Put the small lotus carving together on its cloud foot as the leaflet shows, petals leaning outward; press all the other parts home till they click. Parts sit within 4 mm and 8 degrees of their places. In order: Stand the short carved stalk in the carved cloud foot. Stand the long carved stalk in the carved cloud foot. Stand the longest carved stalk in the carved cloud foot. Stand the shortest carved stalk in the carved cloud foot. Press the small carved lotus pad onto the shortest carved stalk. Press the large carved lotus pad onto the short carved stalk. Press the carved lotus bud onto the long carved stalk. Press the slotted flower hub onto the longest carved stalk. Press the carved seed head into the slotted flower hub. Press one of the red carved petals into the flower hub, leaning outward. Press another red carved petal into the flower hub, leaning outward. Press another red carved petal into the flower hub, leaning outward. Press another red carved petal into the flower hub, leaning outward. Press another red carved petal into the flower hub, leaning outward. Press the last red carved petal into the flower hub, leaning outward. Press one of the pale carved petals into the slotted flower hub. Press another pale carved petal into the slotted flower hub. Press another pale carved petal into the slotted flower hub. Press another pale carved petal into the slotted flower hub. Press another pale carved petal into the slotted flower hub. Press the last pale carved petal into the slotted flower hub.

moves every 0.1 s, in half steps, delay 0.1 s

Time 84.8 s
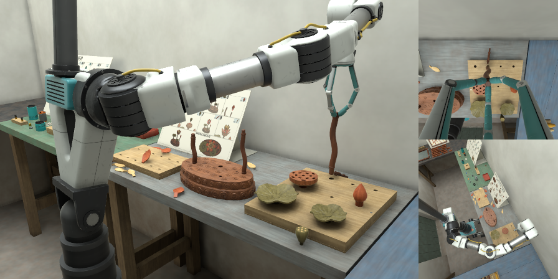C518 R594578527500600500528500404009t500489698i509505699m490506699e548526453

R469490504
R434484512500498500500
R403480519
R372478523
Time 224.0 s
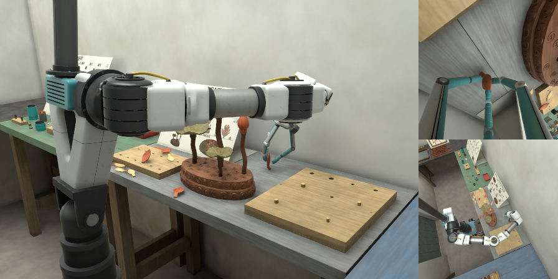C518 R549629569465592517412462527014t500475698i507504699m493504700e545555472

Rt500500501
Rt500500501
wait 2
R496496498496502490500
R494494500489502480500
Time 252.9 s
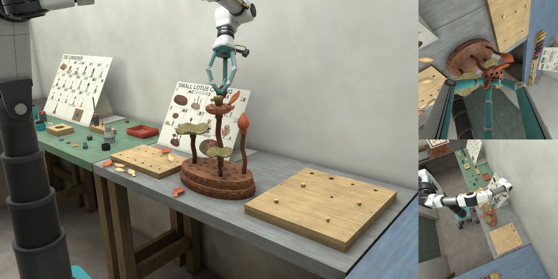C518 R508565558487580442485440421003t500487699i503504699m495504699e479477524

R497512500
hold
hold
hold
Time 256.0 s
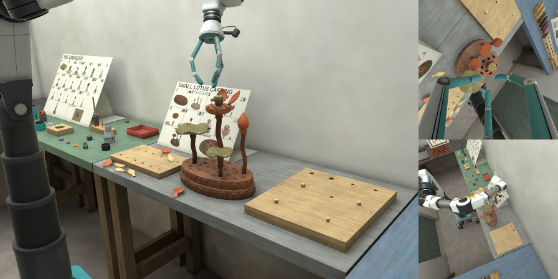C518 R497556553492590457441461430040t500474699i523513700m477513699e481463505

R407572431530584462500e511546343
R409586431530586467500
R411600435531584472500
R416618438529580476500e491576381
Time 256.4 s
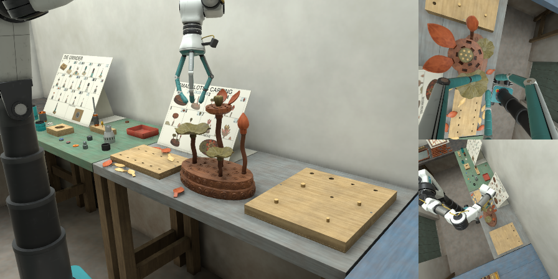C518 R483569543497597475409487462040t500474699i523513700m477513699e483468480

R422630444528574480500
R434642452523564487500
R448648461520552490500
R459656470516540494500e493584469
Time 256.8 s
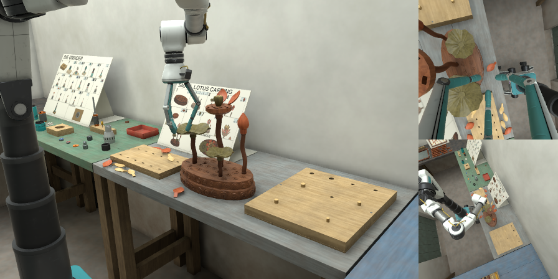C518 R471594534501600491400501503040t500474699i523513700m477513699e482483463

R467658476513530496500e496582490
R473654479511524498500
R478640482509520498500
R484608488507514496500
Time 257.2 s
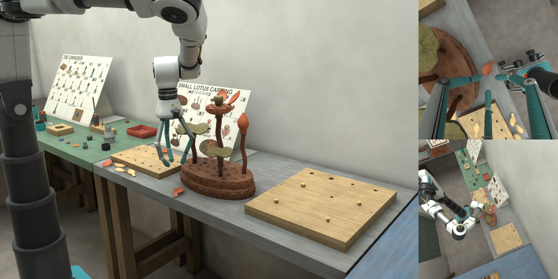C518 R467617532502600497402502518040t500474699i523513700m477513699e482493463

R488574492506510497500
R492540497
R494518497
hold
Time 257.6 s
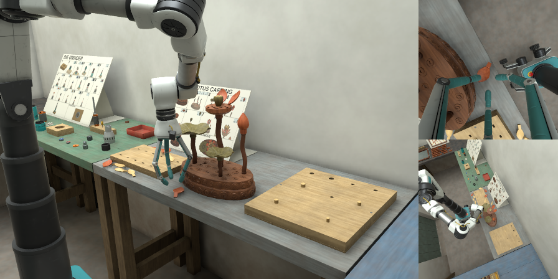C518 R465629531503600499403503524040t500474699i523513700m477513699e482500465

R497500500
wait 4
R499498501
hold
hold
R503506500500496500500
R508516500499494499500
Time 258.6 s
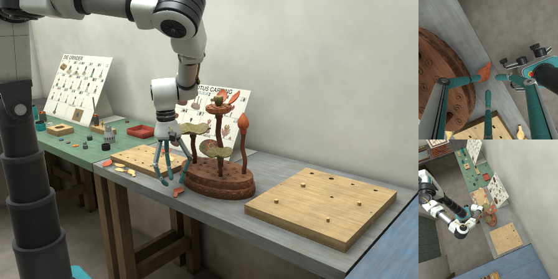C518 R466630531503600499403503524040t500474699i523513700m477513699e482500465

R511524498499494499500
R511528500500494500500e501508513
R507526499
R503524500500498500500
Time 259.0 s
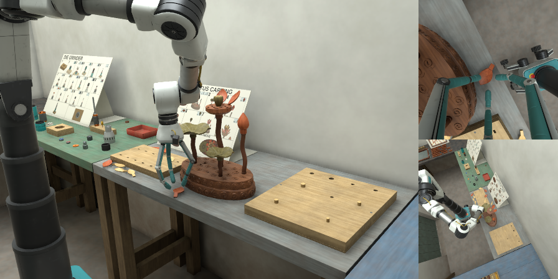C518 R467633530503600499402503520040t500474699i523513700m477513699e482502466

R499518499
R497512500
hold
hold
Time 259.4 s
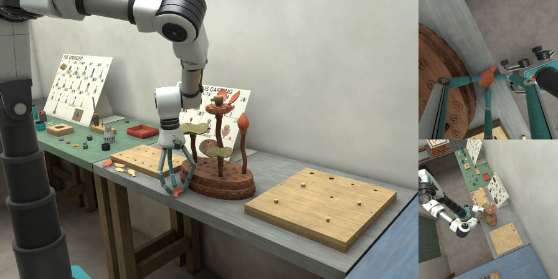C518 R468637530503600499402503520040t500474699i523513700m477513699e482503468

R497500500
hold
hold
Rt500502500i497499500m502499500
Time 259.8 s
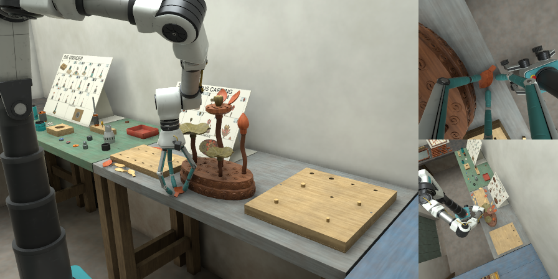C518 R468637530503600499402503520040t500474699i523513700m477513699e482503468

Rt500504500i496497500m504498500
Rt500504500i496497500
Rt500504500i496497500m503498500
Rt500504500i495498500m503498500
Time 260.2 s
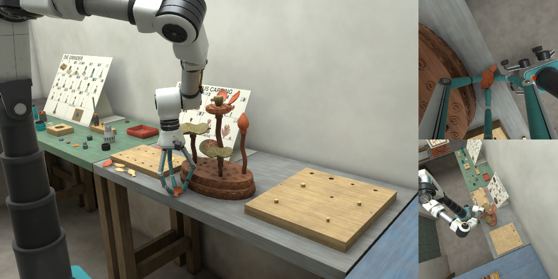C518 R468637530503600499402503520032t500477699i519511700m481511699e482503468

Rt500504500i495498500m503498500
Rt500504500i495498500m503498500
Rt500499500i496497500m503498500
Rt500499500i496497500m504498500
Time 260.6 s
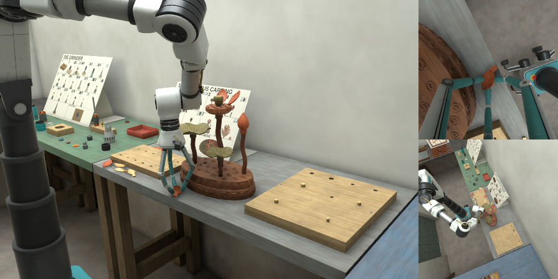C518 R468637530503600499402503520023t500481699i514509700m484509699e482503468

Ri496497500
Ri495497500m504498500
Ri495497500m504498500
Ri495497499
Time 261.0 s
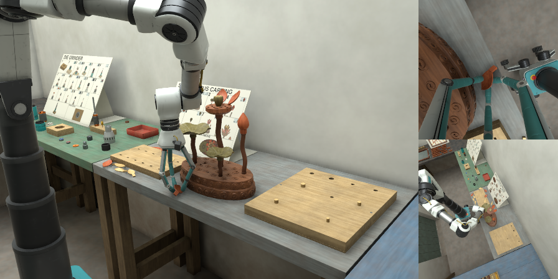C518 R468637530503600499402503520016t500480699i509505700m488507699e482503468

Ri495497499m504498500
Ri499499500m503498500
Rm503498500
Rm504498500
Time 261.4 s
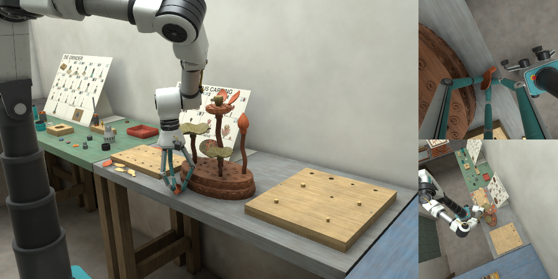C518 R468637530503600499402503520010t500480699i505503700m492505699e482503468

Rm504498500
Rm504497500
Rt500503499i495497498m503498498
Rt500507498i490495496m508495496
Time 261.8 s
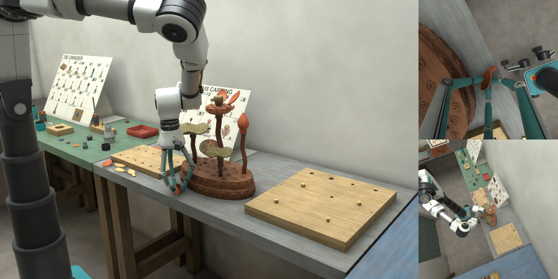C518 R468637530503600499402503520009t500480699i506503700m495503700e482503468

Rt500505499i492496497m505497497
hold
Rt500503499i493497497m506498497
hold
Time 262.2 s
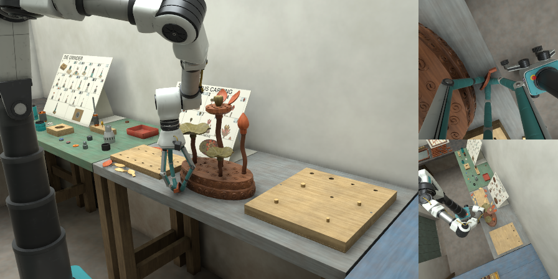C518 R468637530503600499402503520005t500483699i504501699m495502699e482503468

Rt500504499i492497497m507497498
hold
Rt500505499i490496496m509496497
Rt500506498i490495496m510496496
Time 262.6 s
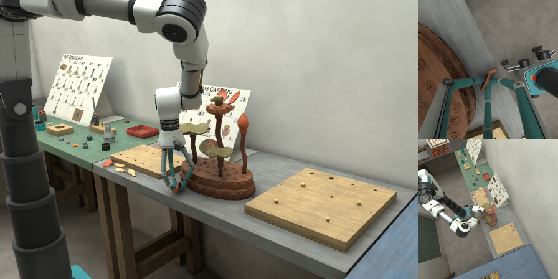C518 R468637530503600499402503520004t500483699i504501699m495502699e482503468

hold
hold
hold
Rt500505499
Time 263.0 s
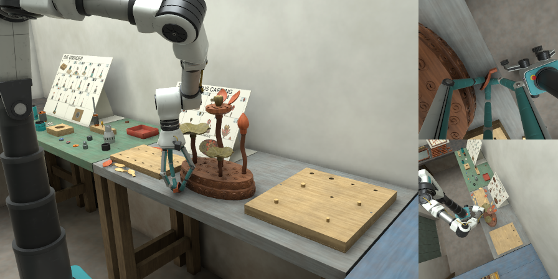C518 R468637530503600499402503520004t500484698i504501699m495502699e482503468

hold
hold
R497490500
R497482500
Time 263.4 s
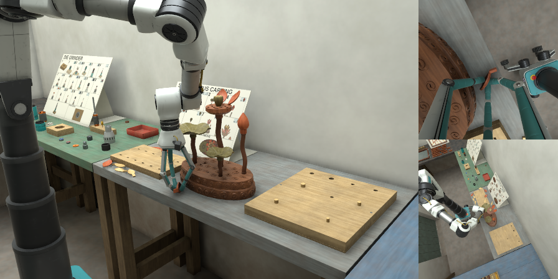C518 R468637530503600499402503520004t500484699i504501699m495502699e482503468

R497472500
R496468501
R499466501
R499468501
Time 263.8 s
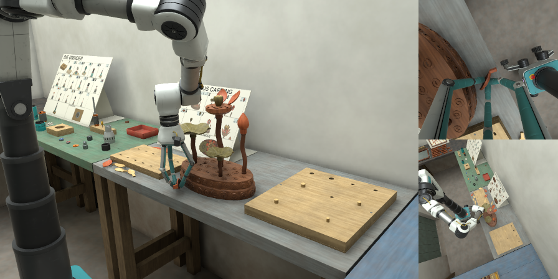C518 R468633530503600499402503520004t500484699i504501699m495502699e482502467

R497476500
hold
hold
hold
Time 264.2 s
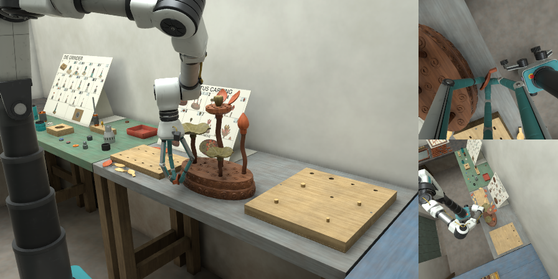C518 R468630530503600499402503519004t500484699i504501699m495502699e482500465

hold
R496484501500498500500
R496466504499494499500
R494432508497484497500e501466486
R491400514496470496500e501450483
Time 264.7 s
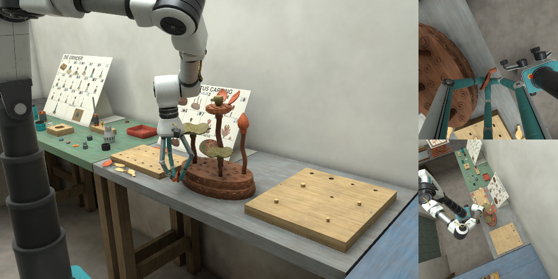C518 R468627531503600499402503518004t500484699i504501699m495502699e481499464

R488372522495456494500e501440486
R485358528493444493500e500436492
R483358532491434490500t500506498i488494495m511495495
R482366536488426490500t500508498i487493495m512494495
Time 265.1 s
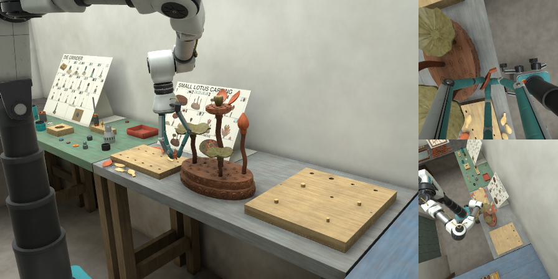C518 R467607534507600498401507493004t500484699i504501699m495502699e482490462

R481386539485420489500t500509497i485493494m514493494
R480408540482416489500
R478436542479414489500e511454571
R478458544479412489500e511460577
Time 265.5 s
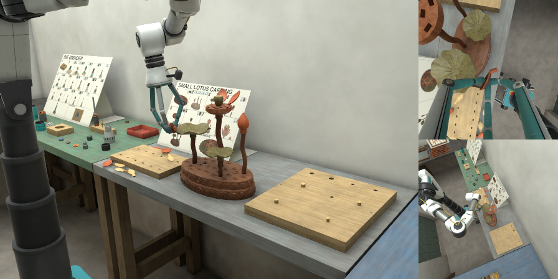C518 R465588540515599495414510449003t500485698i503501699m495501699e483481467

R478476544478412491500e508466588
R480488543475412490500
R480498543473412492500
R480506543471412492500
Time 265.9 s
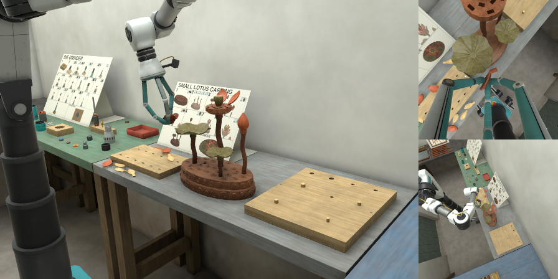C518 R462584547524597492450505414003t500485698i503501699m495501699e485475482

R478512542469414493500e493488602
R477518543468414494500e489488606
R477530543465414494500
R480544543465416494500
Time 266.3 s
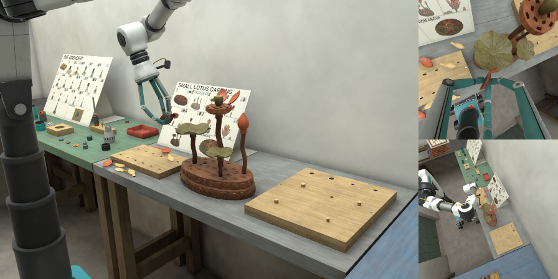C518 R460586554532594489497489401003t500485698i503501699m495501699e484473500

R480570543463416496500
R480590543462416497500e471560611
R478610542459418497500e470588604
R478620542458418498500e461602599
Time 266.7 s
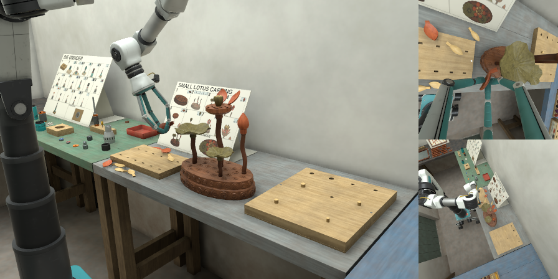C518 R458598561540591486541469415003t500485698i503501699m495501699e480477520

R480624540458422498500e458614585
R480622537459426497500e456610573
R483612529466440499500e461612547
R488594522475456499500e469592528
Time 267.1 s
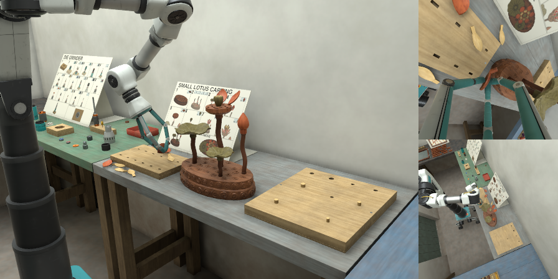C518 R455618567548586483571451450003t500485698i503501699m495501699e474494535

R492568512486474499500e480564513
R494544505e487540507
Re494520500
R496508501500498500500
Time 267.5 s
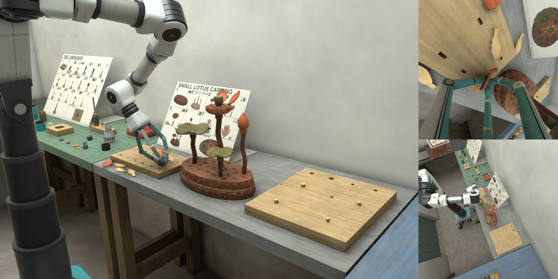C518 R455629569550585483577447465003t500485698i503501699m495501699e469507540

hold
hold
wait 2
Rt500504499i493496497m507497497
R497496500t500499500i500500501m500500501
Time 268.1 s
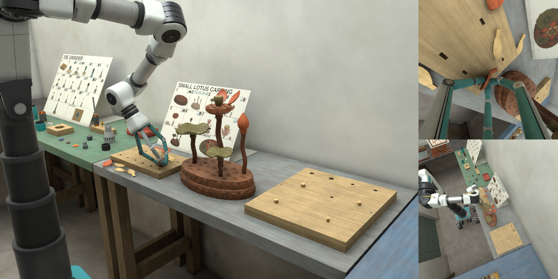C518 R454630569550585483578447466003t500485698i503501699m495501699e469508540

R496496501i501500500m499500500
R493496501t500499500i501501500m499501500
R490498504t500498500i502501499m499501499
R486496505t500498500m498501500
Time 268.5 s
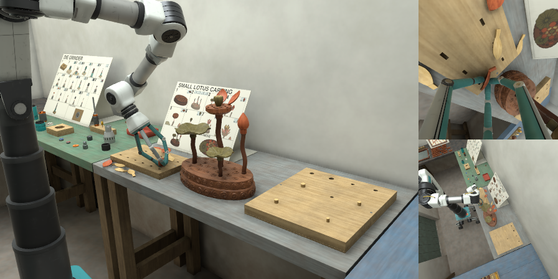C518 R454629569550585483578447466007t500483699i505502700m493503699e469508540

R481494506t500491500i510506500m489507500
R481490506t500486500i518511500m484510500
R486482505t500485501i518511500m484510500
R490474504t500491501m490506500
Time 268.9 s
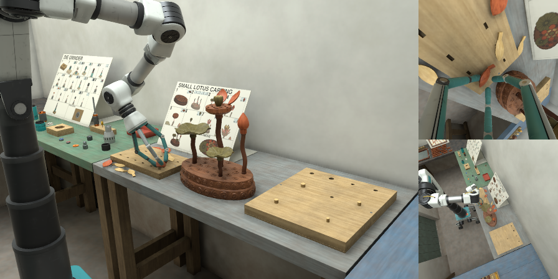C518 R452628570550585484578447466035t500471698i519510700m481511699e468508541

R494472503500502500500t500495501
R497472500504506502500t500501500
R497474500513516505500t500503500
R500476500522530507500t500504500
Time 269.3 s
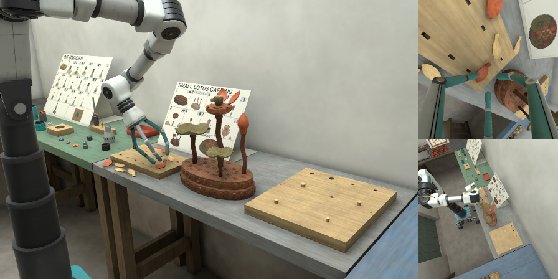C518 R451624571549586484577449462050t500466700i526515699m474515699e469505540

R501482501533548513500t500504500
R503488500543562517500t500502500
R504494499546572520500
R504496499546576523500
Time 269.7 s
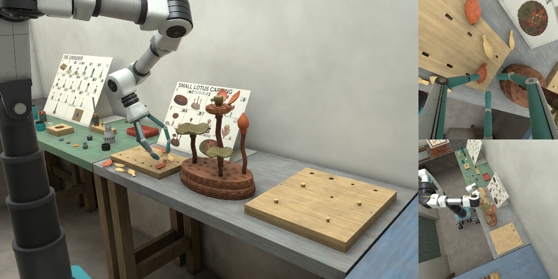C518 R451622571539591488567463436047t500469700i526515699m474515699e474504532

R504496499543580526500
R503498500540582529500
R503498500537584531500
R503500500533584532500e519518393
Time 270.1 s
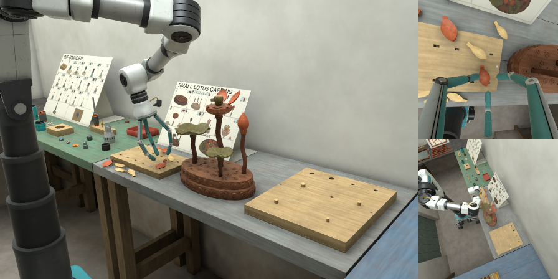C518 R450622572522597497533490406047t500469700i526515699m474515699e480506514

R504502499527578529500
R503506500522568526500
R501508501515550522500
R500510500509532516500
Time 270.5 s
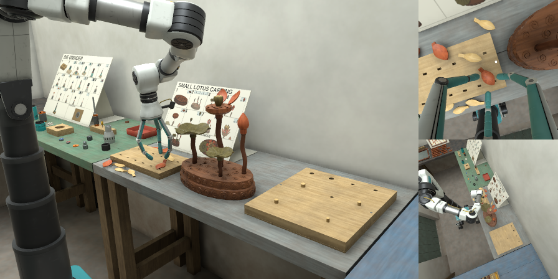C518 R450623572506600506491506401047t500469700i526515699m474515699e482509499

R499506501505518509500
R497504500
hold
hold
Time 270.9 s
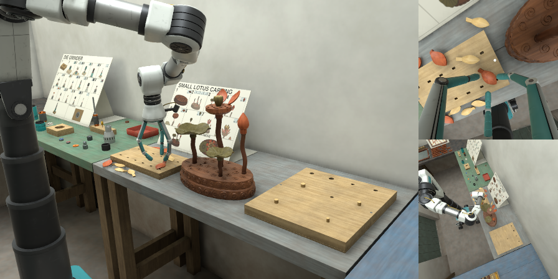C518 R450624572502600508480508402047t500469700i526515699m474515699e482511494

hold
R499498501500506500500
R499500501500514500500
R500506503501522499500
R500516503501528499500
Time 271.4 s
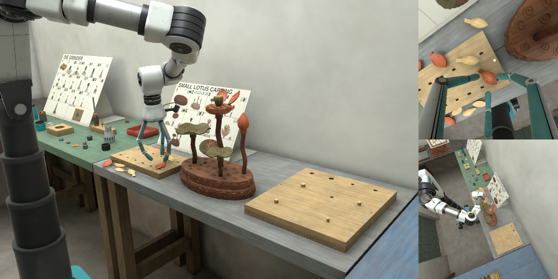C518 R450624573502600508476509403047t500469700i526515699m474515699e482512494

R498522504501526499500
R500526503499522499500
R499526501
R499522501
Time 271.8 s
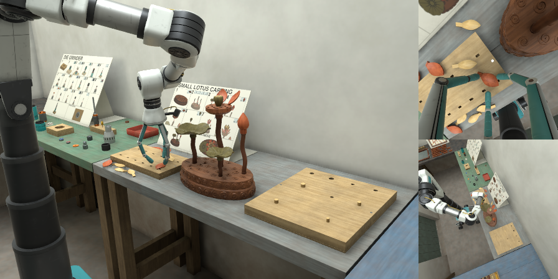C518 R451628573504600508463509408047t500469700i526515699m474515699e481514495

R497518500
R497512500
hold
hold
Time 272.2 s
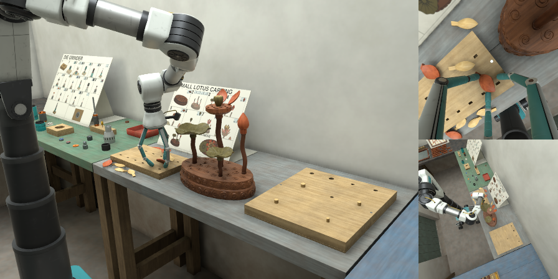C518 R451631573504600508461509408047t500469700i526515699m474515699e481516496

hold
Ri497498501m504498501
R497500500
Ri496498501
Ri496498501m503498501
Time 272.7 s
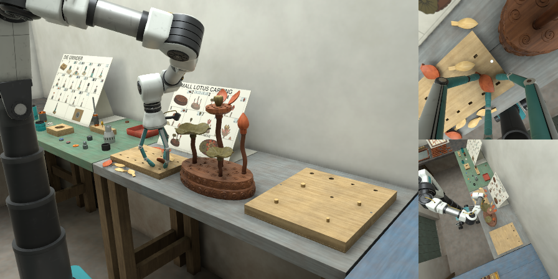C518 R451631573504600508461509408043t500470699i524513700m477513700e481517496

Ri496498501m504498501
Ri495498501m504498501
Ri495498500m504498501
Ri494498500m504498501
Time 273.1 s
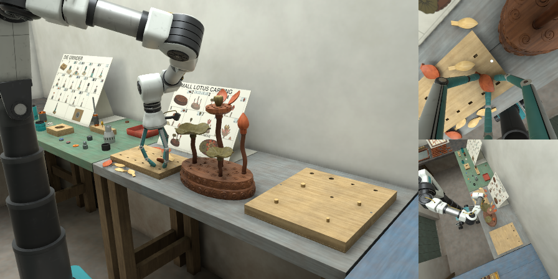C518 R451631573504600508461509408037t500469700i520511702m481510701e481517496

Ri494497499m505498500
Rm505498500
hold
Ri499500500m503499500
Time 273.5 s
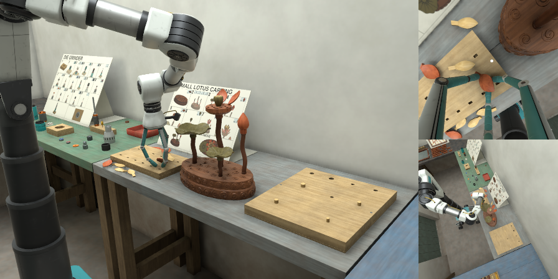C518 R451631573504600508461509408030t500469700i514508701m485509702e481517496

hold
Rm503499500
Rm507496498
hold
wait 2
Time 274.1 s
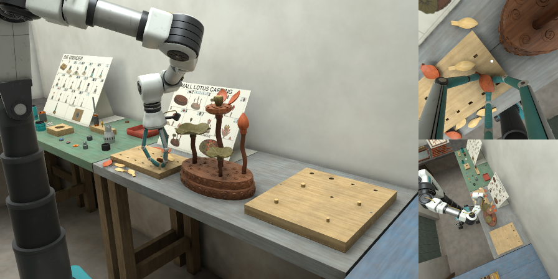C518 R451631573504600508461509408024t500470699i513508701m492505700e481517496

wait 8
R499496501
R499492501
R498486504
R500482506
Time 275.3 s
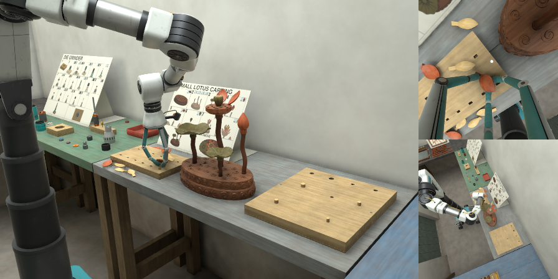C518 R451630573504600508461509408023t500469700i513508701m494504700e481516496

R500480506
R501482507
hold
hold
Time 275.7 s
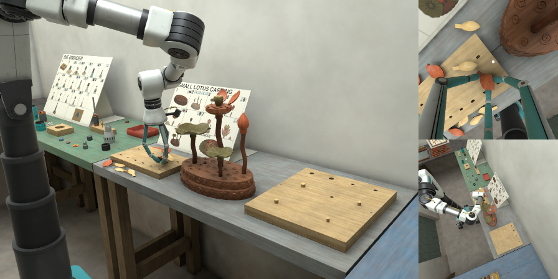C518 R451627574504600508461509408023t500469700i513508701m494504700e481515496

hold
hold
Rt500503500i495496499m502498500
Rt500505500i493495499m504497500
